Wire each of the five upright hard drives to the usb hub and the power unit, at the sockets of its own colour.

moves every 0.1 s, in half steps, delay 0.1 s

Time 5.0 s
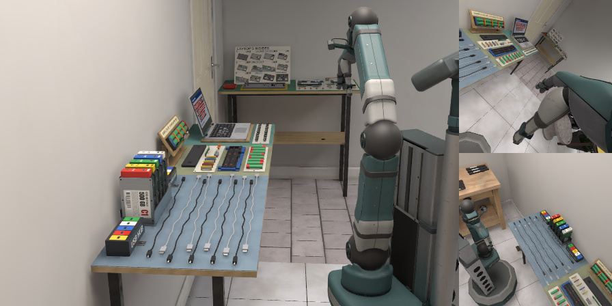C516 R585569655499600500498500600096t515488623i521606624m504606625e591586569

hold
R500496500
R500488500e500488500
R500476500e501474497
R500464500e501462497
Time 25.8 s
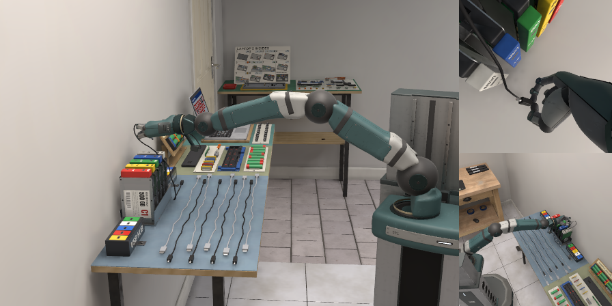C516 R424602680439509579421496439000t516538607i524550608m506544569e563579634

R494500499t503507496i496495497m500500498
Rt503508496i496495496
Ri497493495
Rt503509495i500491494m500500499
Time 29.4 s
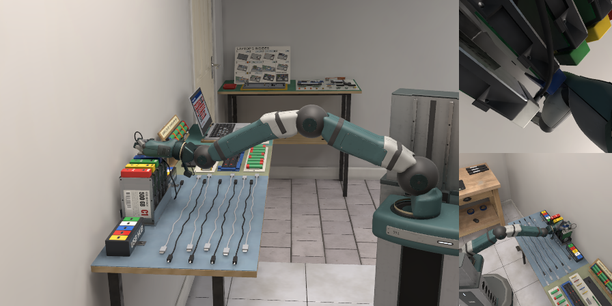C516 R423613679440484578423486438000t515539607i519552609m506545563e557589635

R497534499
R497502499499500498500
hold
hold
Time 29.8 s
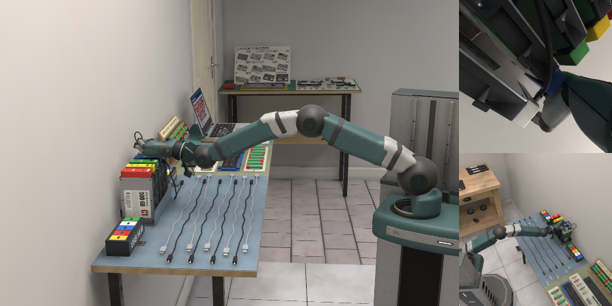C516 R423613679440485578423486438000t515539607i519552609m506545563e557589635

hold
hold
hold
R500504500501500497500t506523483i506479481
Rt504513490i503489489m500498503
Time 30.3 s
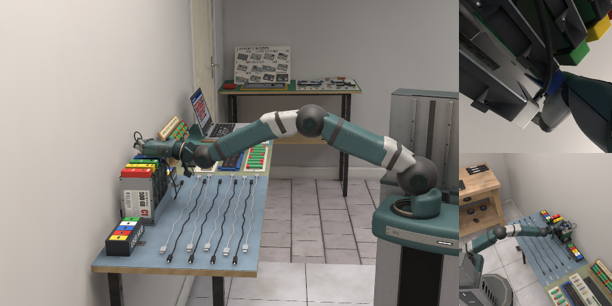C516 R423613679440485578423486438000t515539607i519552609m506545563e557589635

Rt503499497i500504496m500499508
Rt502492500i499511499m500499507
Rt503491501i499511500
Rt502491502m500500502
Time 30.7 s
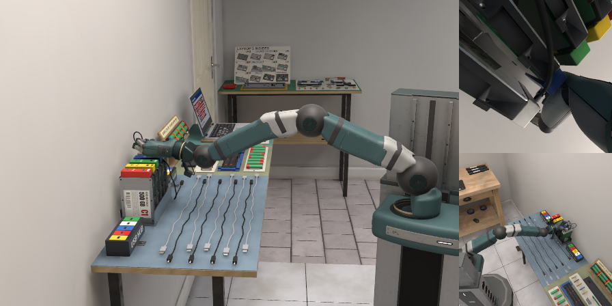C516 R423613679440485578423487438001t517535606i518558607m506544570e557589635

Rt501494500i499502500m500500502
Rt500499500m500500504
R503498498t499502500i500499500m500500502
R508498490m500500502
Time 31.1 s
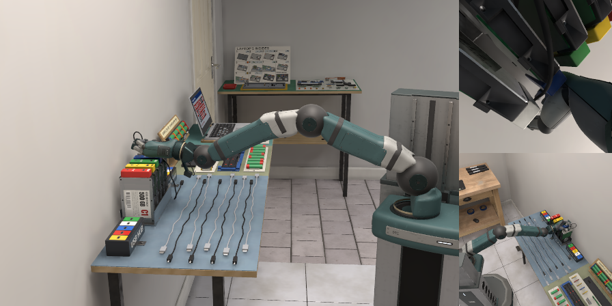C516 R423613679440485578423487438009t518529607i518563608m506543573e557589635

R514496481500498500500
R521494474500498500500
R526488471500496500500
R530482466
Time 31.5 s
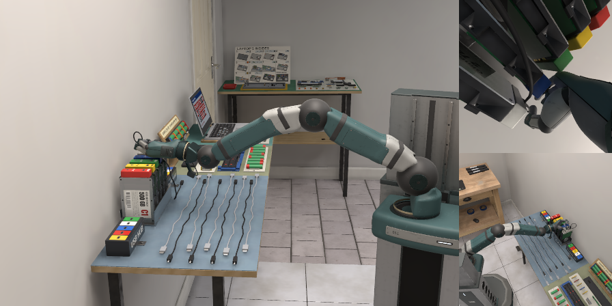C516 R427612674438485577424487437007t517531607i518563608m506543574e559584633

R534482458496494498500t500500499i500499499
R537488451487492494500t500503498i500496498m500500499
R539492447476490492500t500500499i500499499m500500501
R541492443469490490500t501503499i501497499m500500499
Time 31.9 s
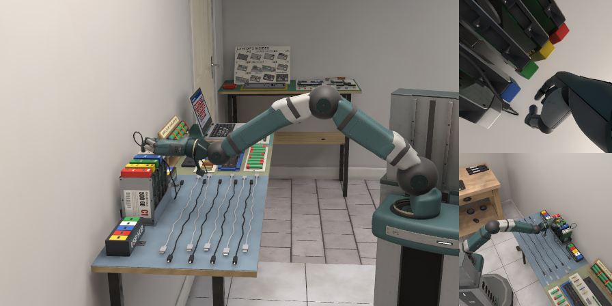C516 R434609664434492575427484434005t517532605i518561607m506543573e566574629

R542492441467490486500t500499501i500501501m500500501
R540494442467492486500
R534498443465492487500
R527502443466494485500
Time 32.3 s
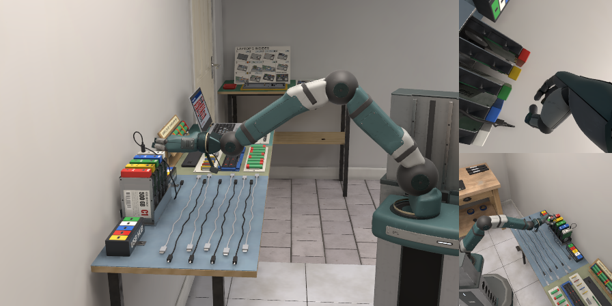C516 R443609651429516569430474434005t518532606i518561607m506543574e576562624

R523504444466494485500
R519508442466494485500
R515512444466496485500
R509516446467498483500
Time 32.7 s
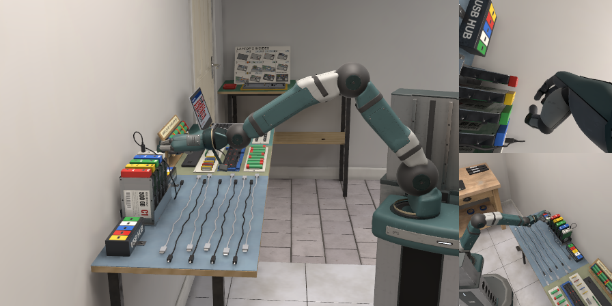C516 R448611638430541558429465439006t518532606i518562608m506543574e582557620

R506516445467498483500
R504518445467500483500
R502520446466502482500
R500522447468502481500
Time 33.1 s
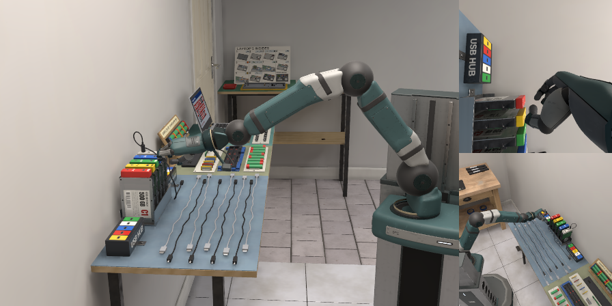C516 R449616626436563545425460448006t518532606i518562608m506543574e584555617

R499522445468504481500
R502522446469504480500
R501522444469506480500
R501522444469508480500
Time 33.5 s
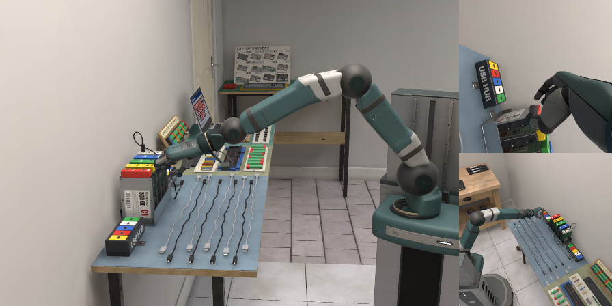C516 R450622614448580529417461460006t518532606i518562608m506543574e583556615

R501522444469508480500
R501524444471510478500
R500528442473510477500
R500532440473512477500
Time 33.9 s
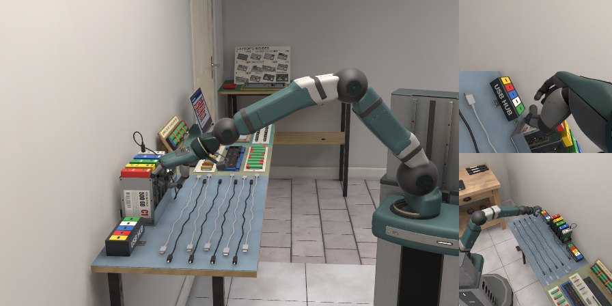C516 R451627602464592513409468474006t518532606i518562608m506543574e579559612

R500536442474514479500
R500542442476514478500
R501548444476516475500
R501552444477516477500
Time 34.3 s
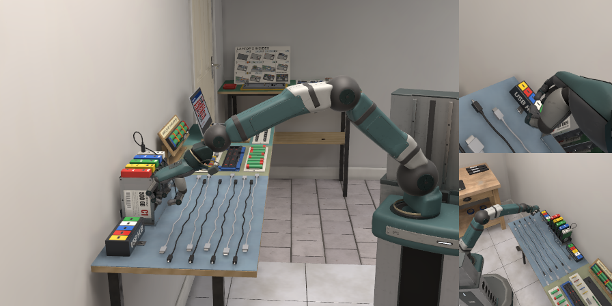C516 R451636589481598497403480489006t518532606i518562608m506543574e574564608

R500556447480516477500
R500554454484514480500
R500546464487512485500
R502530477492508491500
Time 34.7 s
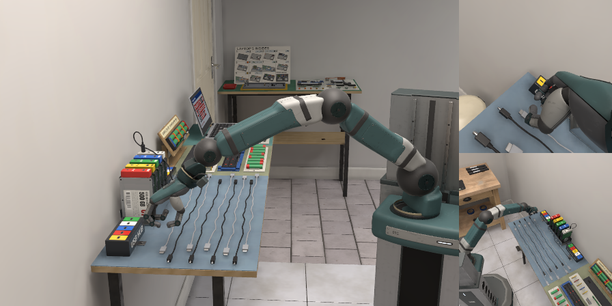C516 R452648578496599484400496502006t518532606i518562608m506543574e567571604

R501516487497504495500
R500508493
R499506496499502498500
R501502497
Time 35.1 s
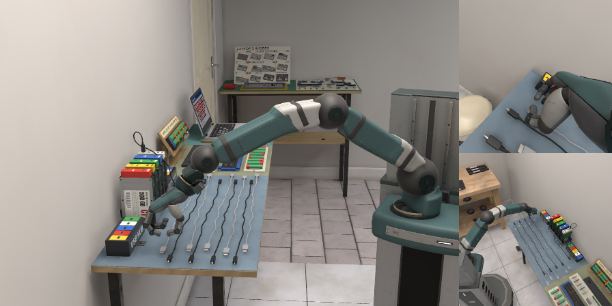C516 R452652575499598482400500505006t518532606i518562608m506543574e565575603

hold
hold
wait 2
R514518500
R527538497
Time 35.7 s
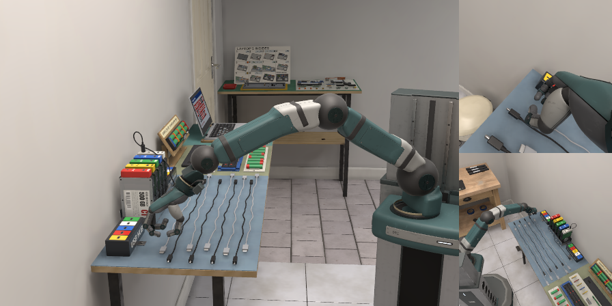C516 R452652575499598481400500506006t518532606i518562608m506543574e565575602

R519546497
R507546500500500500500
R501540502
R500532500
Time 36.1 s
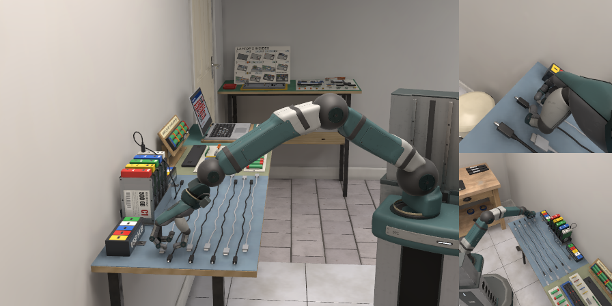C516 R456662574499598481400500506006t518532606i518562608m506543574e565575602

R502526499
R500522500
R500514500
hold
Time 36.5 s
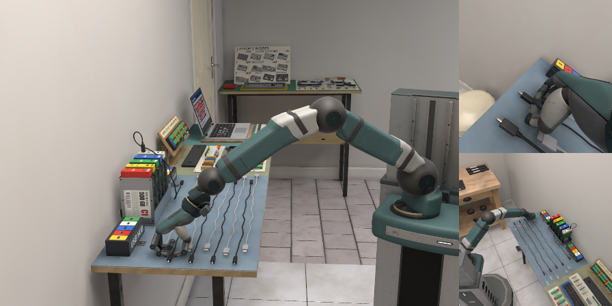C516 R456667574499598481400500506006t518532606i518561607m506543574e563577602

R500506500500500500500
Rt500505501i500496501
hold
Ri500495500
Ri501495500
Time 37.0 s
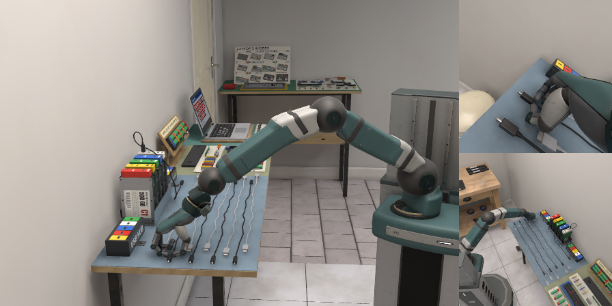C516 R456667574499598481400500506001t518535606i518559608m506543574e563577602

Ri501495500
Rt500497500i501495500
Ri500499500
Rt500500499i500499499m500500499
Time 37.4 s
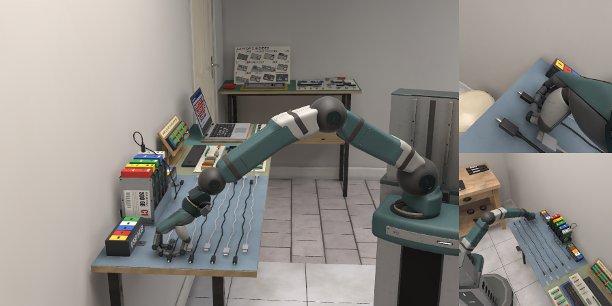C516 R456667574499598481400500506000t518535606i519554608m506543574e563577602

Rt500504498i500498498m500500497
Ri500497498
Rt500504499i500496499m500500497
Ri501496499m500500497
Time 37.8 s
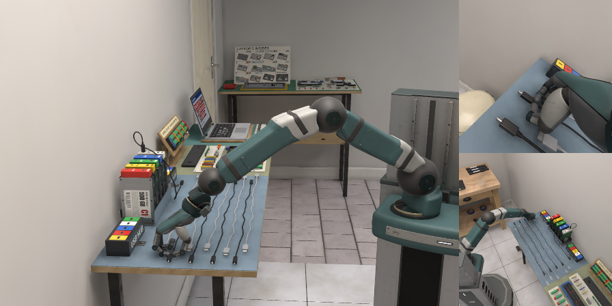C516 R456667574499598481400500506000t518536605i519554607m506543572e563577602

Rt500504499m500500497
Rm500500497
hold
R500498500t501510495i502491495m500500497
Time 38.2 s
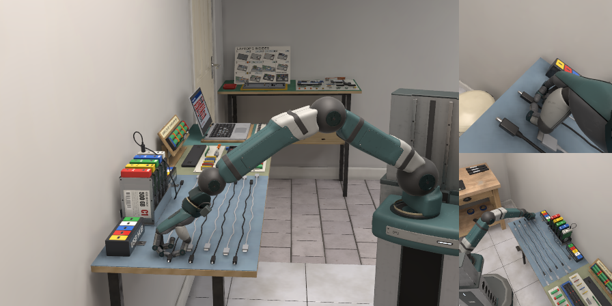C516 R456667574499598481400500506000t518536605i520553607m507544568e563577602

R500482500t502518490i503484490
R502462506501500502500t502520487i504482487m500500497
R502446518502498503500t502516491i503486491m500500497
R503438537507494507500t501512494i502489494
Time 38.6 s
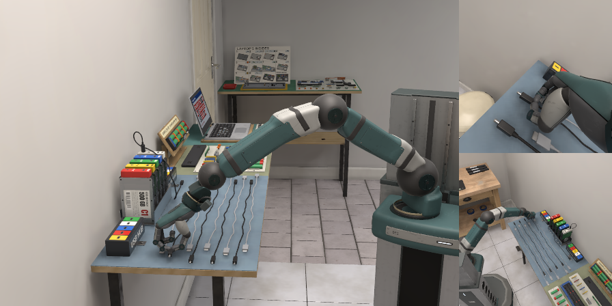C516 R456662575498598481400499505000t518538605i519551606m507544565e564575602

R507436560513490513500t501510495i502491495m500501498
R511436577519486518500t501511495
R511438584525484519500i502490494m500501499
R510442583528484520500
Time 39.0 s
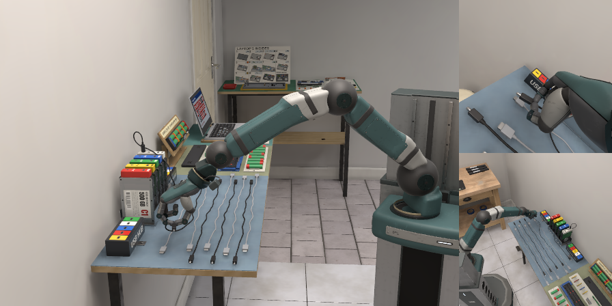C516 R457648589488599492401488496000t518538606i519552607m507544563e571566607

R509444578528484520500
R509448574529484519500
R509450571528486517500
R510452568530486516500
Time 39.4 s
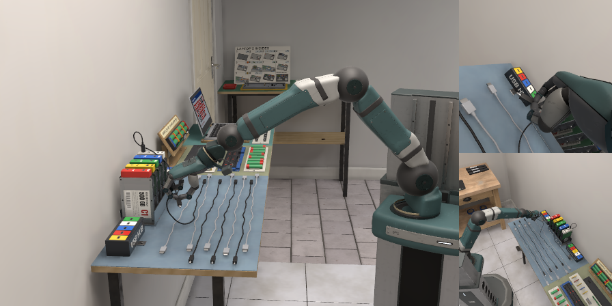C516 R459636606474596511405476481000t518538606i519552608m507545562e580558613

R510454568531488518500
R509456567533488517500
R507456565532490515500
R507456565533490514500
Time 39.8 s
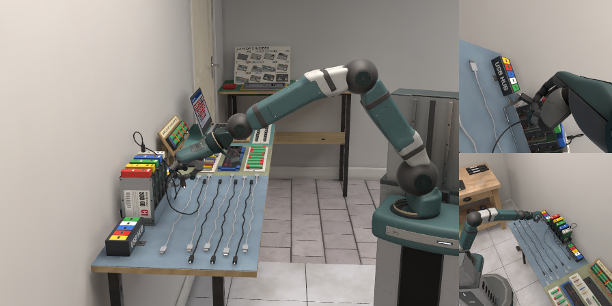C516 R460625621460587530411471465000t518538606i519552608m507545562e587554616

R507458565534492515500
R506458563534492515500
R506460563535494513500
R505458564534496511500
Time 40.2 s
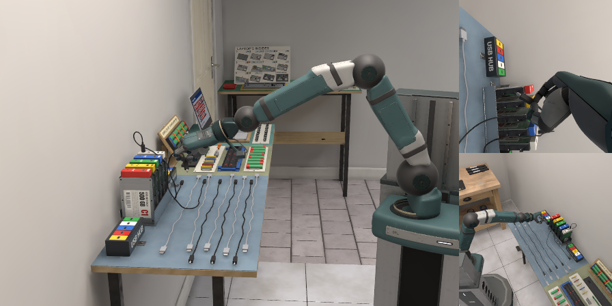C516 R461615636449571548417472452000t518538606i519552608m507545562e592551619

R499460566536496510500
R489462565537498512500
R476464564537498512500
R459470561537498509500
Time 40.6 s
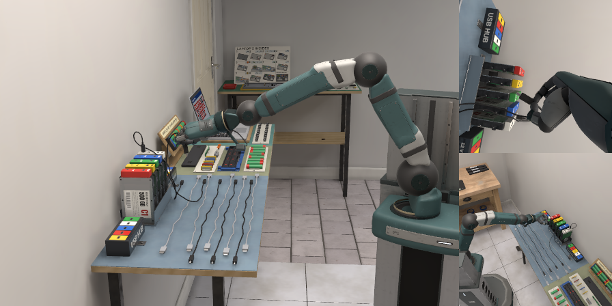C516 R459606650442552563420479444000t518538606i519552608m507545562e594550621

R444478552537496509500t502512493i503488493
R429488545537496509500t502515491i503486491
R417496534536496510500t503517490i504484489
R414502526534496508500t503520488i504482487
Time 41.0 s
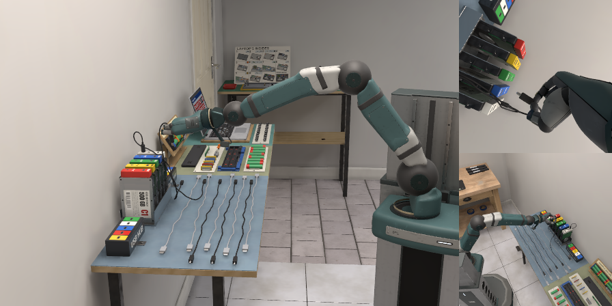C516 R446601661438529573423491437000t518538606i519551608m507545562e585556625

R415506521532496508500t503522486i504481485
R425508517524498508500t503524483i505479482
R437510514t504524483
R453512510504500502500
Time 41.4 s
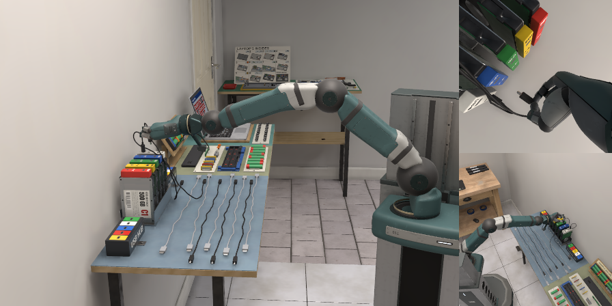C516 R429601666435511575424500435000t517539606i519552608m507545562e570569628

R467510505
R478506503t504522484i505479483
R487504502t503519488i504482487m500501499
R493502500t502515491i503486490
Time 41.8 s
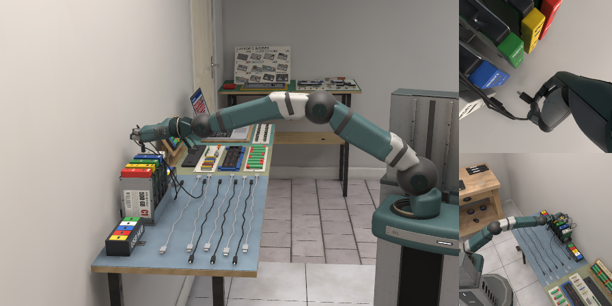C516 R422603668435510575424501435000t517539606i519552608m507545562e563578630

Rt502512493i503489492
hold
Rm500500501
R500500500
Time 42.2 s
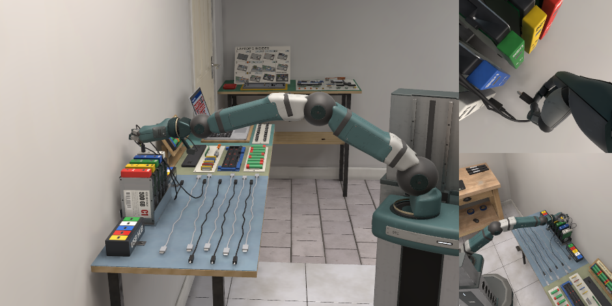C516 R421603668435510575424500435000t517538607i519552608m507546561e562579630

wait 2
R500502500
R502508499499500503500
R502512499501500504500
R499510498502500506500
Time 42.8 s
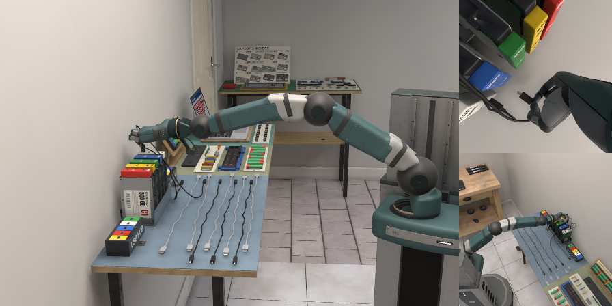C516 R421604668435510575424500435000t517538607i519552608m507546562e562579630

R499512498502500506500
R502512499502500506500
R502512499502500506500
R500510500501500504500
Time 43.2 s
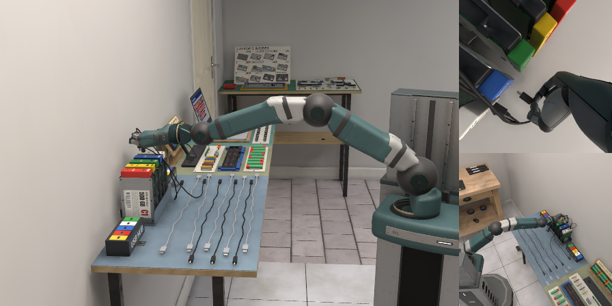C516 R421607668435506575424497435000t517538607i519552608m507546562e561580630

R500512500501500504500
R502512499501500504500
R502512499501500504500
R499512498
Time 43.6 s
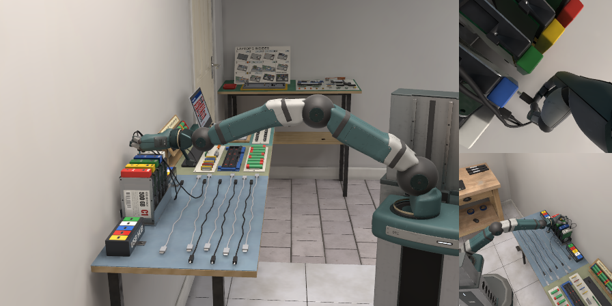C516 R422609668434504575425495435000t517538607i519552608m507546562e561581630

R500512500
R500510500
R500510500
R500514500
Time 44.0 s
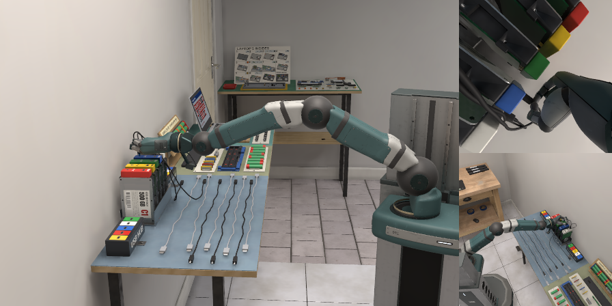C516 R421611668434502575425494434000t517538607i519552608m507546562e560582630

R500516500t502514491i503486490
R500518500t503517490i504484489
R498520501t503519488i504482487
R498524501t504521486i505480485
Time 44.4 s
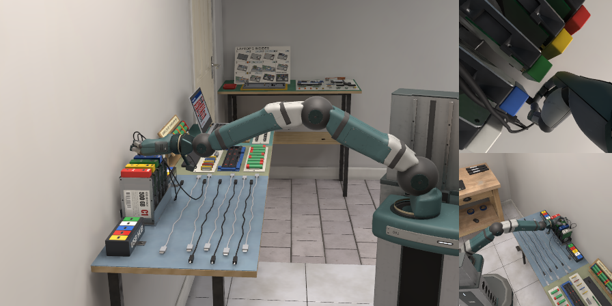C516 R422612668434502575425493434000t516539606i519552608m507546562e560582630

R498526501t505523484i505478482
R497530499t506523483i506477481
R497528499
R499532498t506523482
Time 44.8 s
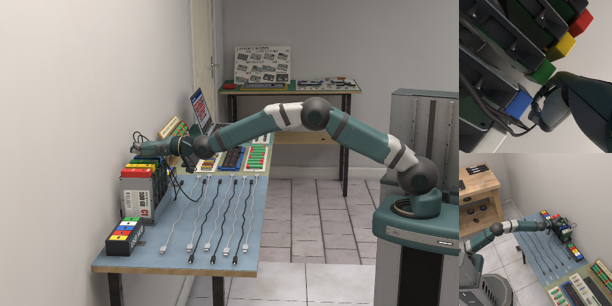C516 R422614668434502575425493434000t516539607i519552609m507546562e560583630

R497536499
R496504501501500497500
hold
hold
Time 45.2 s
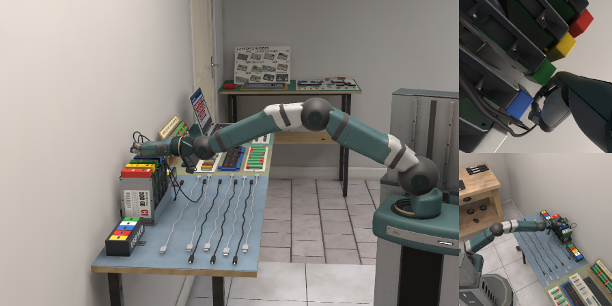C516 R422614668434502575425493434000t516539607i519552609m507546562e559583630

Rt505522484i505478482
Rt505520486i505480484m500499501
Rt504518488i504482486m500499502
R500500500t504515491i504485489
Rt504512492i503487491m500500502
Rt503510494i502489493m500500503
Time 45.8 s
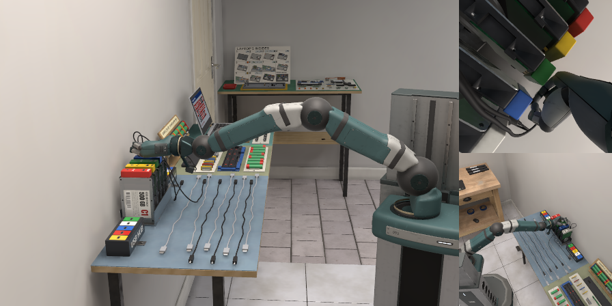C516 R421613668434502575425494434000t516539607i519552609m507545564e560583630

hold
Ri502490493
R498502501t502505496i500496495m500499504
Rt502496500i499506498m500500506
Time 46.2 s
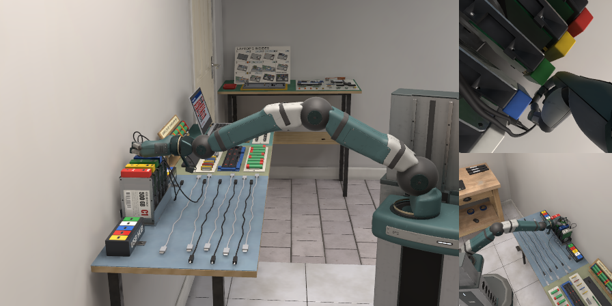C516 R421613667434502575425494434000t516538607i520552609m507545566e560583630

Rt502493500i499510499m500501504
Rt501492501i498510500m499501503
Rt501493501i499507501m499500502
Rt500497500i499502500
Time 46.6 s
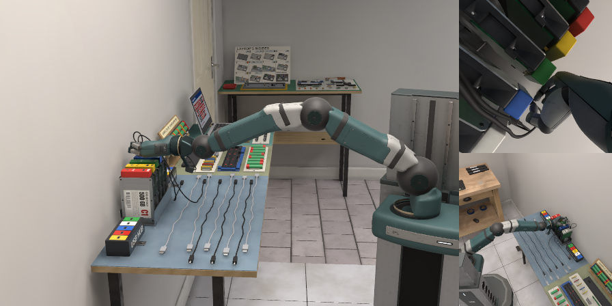C516 R421614668434502575425494434005t517533606i518561607m506545572e560583630

Rt500500499
R503500498m500499501
R511500491t500501500
R518498483499498498500
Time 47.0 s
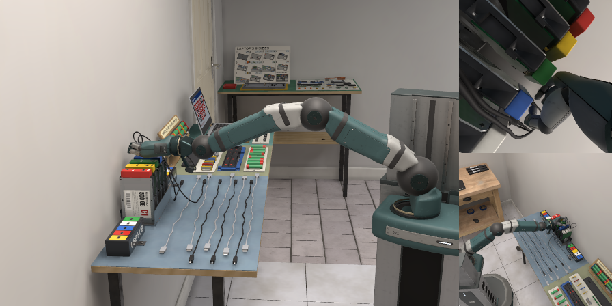C516 R421614668434502575425494434008t518531606i518563607m506544573e560583630

R522494476
R526490471500496500500
R531484464500496500500
R534486460496496498500t500501500i500499500
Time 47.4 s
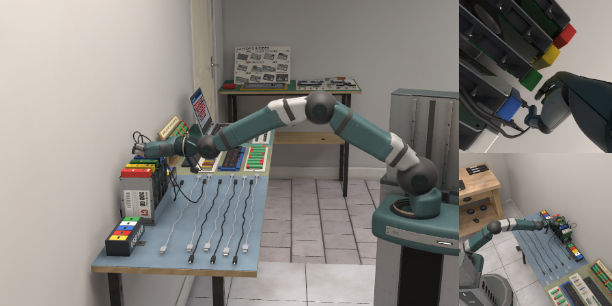C516 R426613662433503574426494433007t518531606i518563607m506543574e563577628

R531498453485494496500t500503499i500497499m500500499
R527510443476494492500t500501500i500499500m500500501
R526514439469494490500m500500501
R528514438465494487500
